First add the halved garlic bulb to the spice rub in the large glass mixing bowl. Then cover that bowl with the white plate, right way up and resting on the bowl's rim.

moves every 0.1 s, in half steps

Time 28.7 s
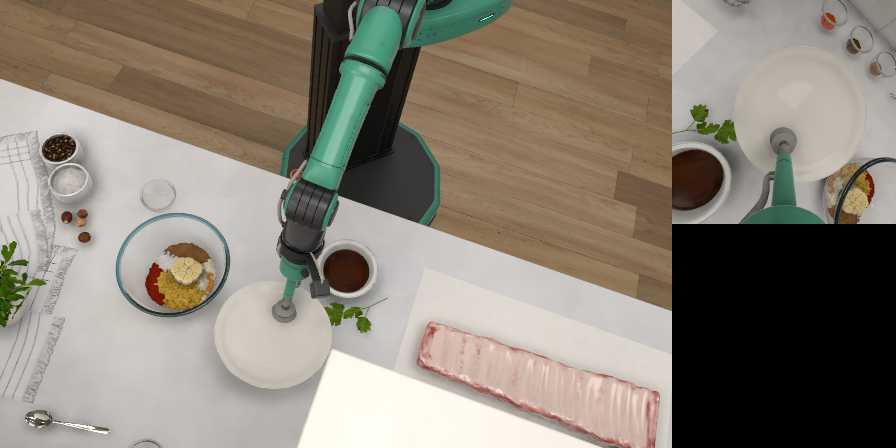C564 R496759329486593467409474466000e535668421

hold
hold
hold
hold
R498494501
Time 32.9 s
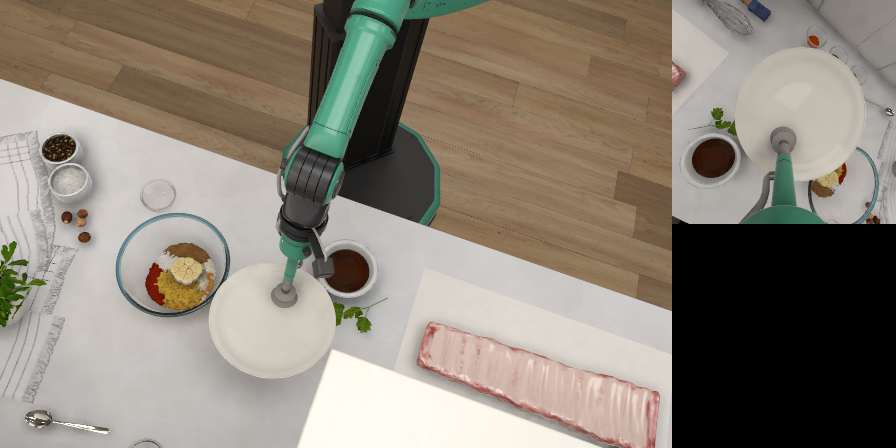C564 R496737329486594468409475466000e535647421

hold
hold
R485498510497502499500
R467498523499506498500
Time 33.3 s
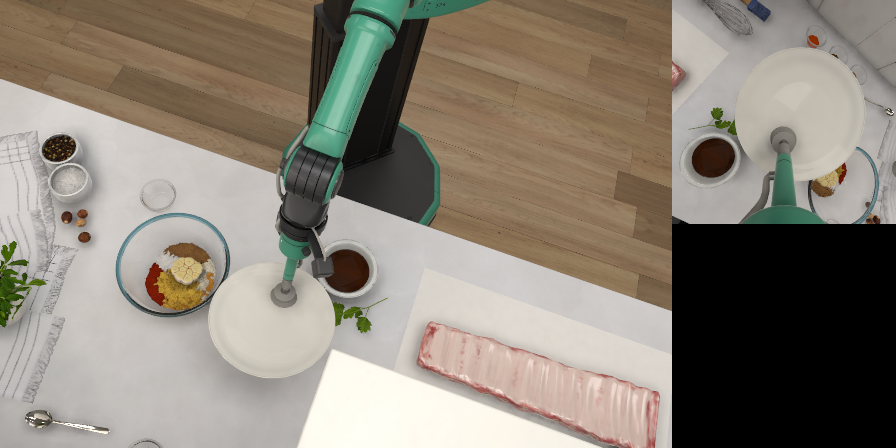C564 R496737329486594468409475466000e534647421

R447496537502510499500
R433496546504512498500
R423498553504514498500
R418502555505516497500
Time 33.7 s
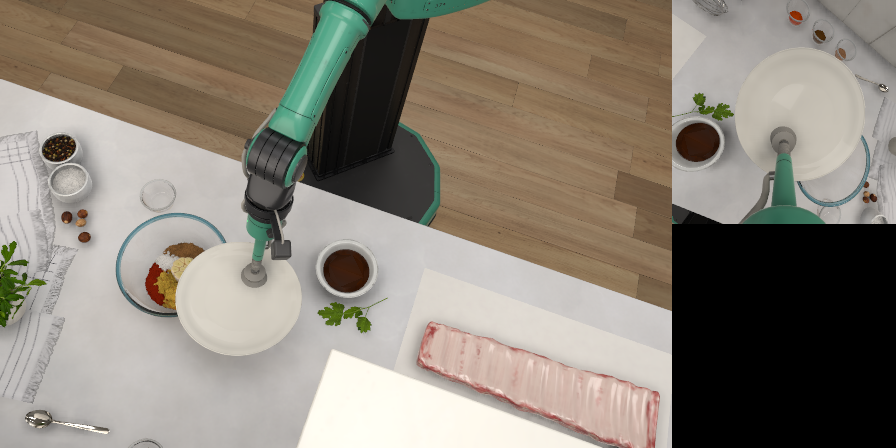C564 R481738340485595473406478474000e528647425

R415504559504518498500
R415508559502516499500
R422514554500514500500
R431520549500514500500
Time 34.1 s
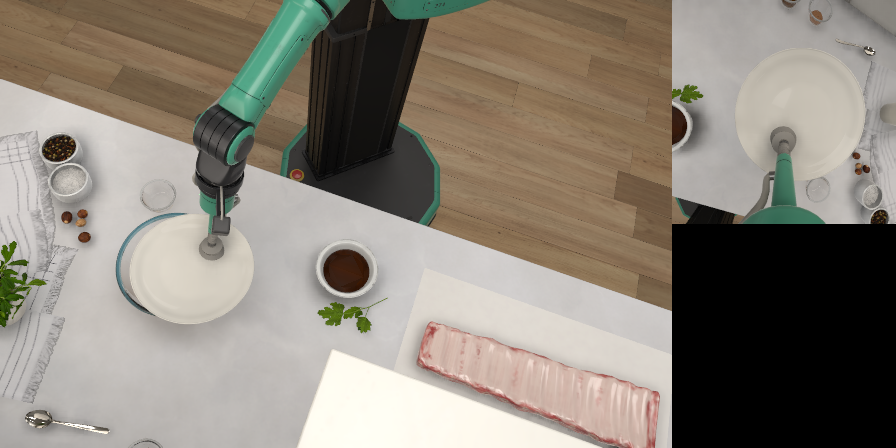C564 R463740352485596478403481486000e519650429

R450522535499512503500
R467518523499508503500
R484512512
R491506504
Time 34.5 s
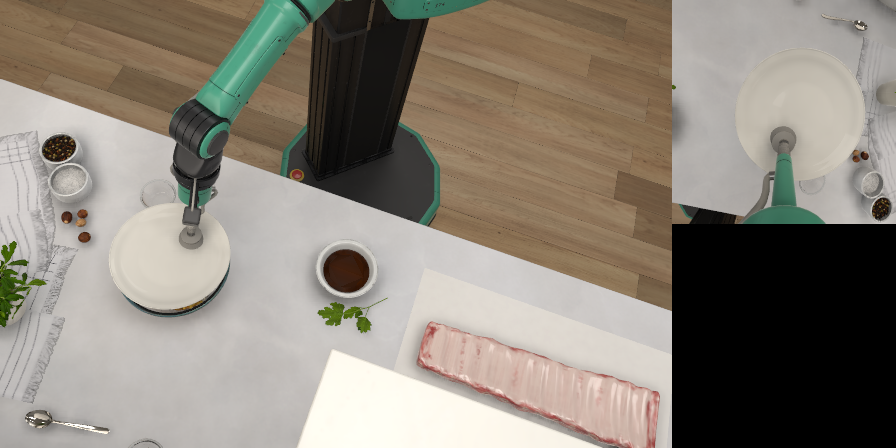C564 R455745358484597480402482492000e515655431

hold
hold
hold
hold
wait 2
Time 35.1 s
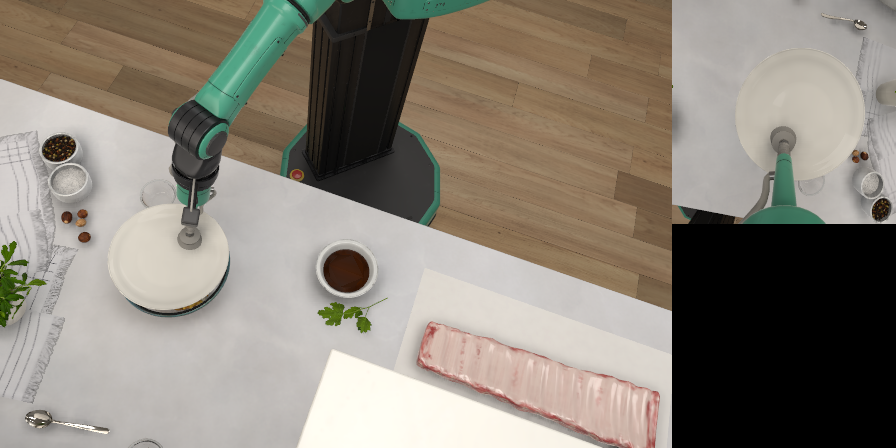C564 R454746358483597480402482492000e514655431

R503496501
hold
hold
R501496502
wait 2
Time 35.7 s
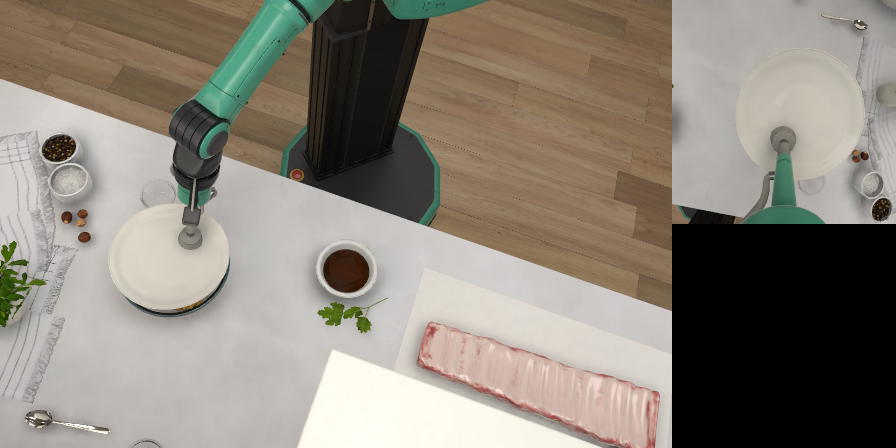C564 R455746359483597480402482492000e515655431

hold
hold
hold
hold
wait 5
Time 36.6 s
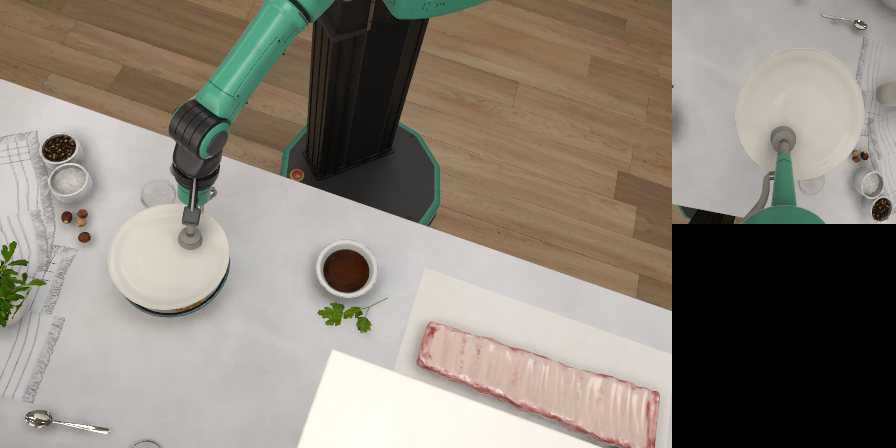C564 R455746359483597480402482492000e515655431

R500502500
R502506499500500500500
R502508499
R499506498
